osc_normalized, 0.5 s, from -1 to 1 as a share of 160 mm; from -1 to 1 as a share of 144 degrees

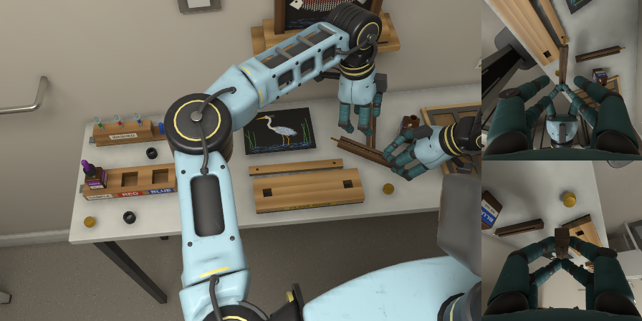R 439 -121 113, 30 49 -82, -85 53 1, 13, tips 19 -14 130, 19 15 131, -19 5 127, -19 -5 127. L 482 -48 210, -14 -22 -97, 85 -53 0, 34, tips 19 25 131, 19 -25 131, -19 -25 131, -19 25 131. Base. Camera 11 199 894, 51 1 -86, -10 -99 -7

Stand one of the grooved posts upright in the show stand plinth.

[-0.023, -0.027, 0.009, 0.063, -0.038, 0.007, 1.00, 0.001, -0.008, 0.009, 0.000, -0.002, -0.009, 0.000, 0.000, 0.000, 0.000, 0.000, 0.000, 0.005, 0.008, -0.010, -0.006, 0.003, 0.001, 0.39, 0.000, 0.000, 0.000, 0.000, 0.000, 0.000, 0.000, 0.000, 0.000, 0.000, 0.000, 0.000, 0.000, 0.000, 0.000]
